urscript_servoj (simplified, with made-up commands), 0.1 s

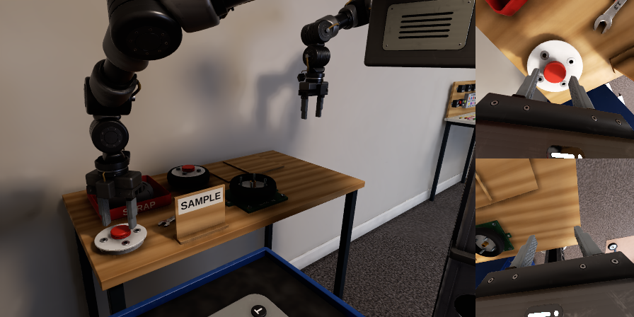R joints 95 44 -116 118 -68 -7 -3, 440 -299 1066, 0 0 -100, -26 -96 0, 70. L joints 71 38 -112 56 -54 5 50, 557 443 898, 0 0 -100, -89 -46 0, 55. Torso joints 946. Base. Camera -46 770 1255, 59 -75 -30, -79 -62 1
right: servoj([1.6510, 0.7610, -2.0245, 2.0526, -1.1889, -0.1283, -0.0507])
right: rq_move(92)
left: servoj([1.2425, 0.6607, -1.9616, 0.9810, -0.9343, 0.0905, 0.8779])
left: rq_move(127)
set_torso([0.946])
set_base([0.000, 0.000, 0.0000])

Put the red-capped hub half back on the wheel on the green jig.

left: servoj([1.2385, 0.6577, -1.9610, 0.9730, -0.9319, 0.0932, 0.8782])
set_base([0.000, 0.000, -0.0003])
